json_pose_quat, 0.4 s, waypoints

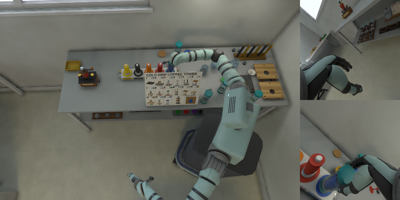R 581 -363 179, 0 0 -100, 41 -91 0, 54, tips 12 7 105, 18 74 105, 3 74 105. L 434 493 -3, -1 0 -100, -99 13 1, 51, tips 13 -8 105, 18 -71 106, 4 -71 105. Base. Camera 317 466 1419, 19 -35 -92, -88 -47 -1
{"right": {"position": [0.581, -0.363, 0.179], "rotation": [0.000, -0.978, -0.210, 0.001], "gripper": 0.054, "thumb": [0.012, 0.007, 0.105], "index": [0.018, 0.074, 0.105], "middle": [0.003, 0.074, 0.105]}, "left": {"position": [0.434, 0.493, -0.003], "rotation": [0.002, 0.658, -0.753, -0.003], "gripper": 0.051, "thumb": [0.013, -0.008, 0.105], "index": [0.018, -0.071, 0.106], "middle": [0.004, -0.071, 0.105]}, "base": [0.000, 0.000, 0.000]}

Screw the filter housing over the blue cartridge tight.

{"right": {"position": [0.582, -0.363, 0.180], "rotation": [-0.002, -0.984, -0.175, 0.002], "gripper": 0.064, "thumb": [0.013, 0.001, 0.105], "index": [0.018, 0.081, 0.105], "middle": [0.003, 0.080, 0.105]}, "left": {"position": [0.434, 0.492, -0.003], "index": [0.018, -0.072, 0.106]}}
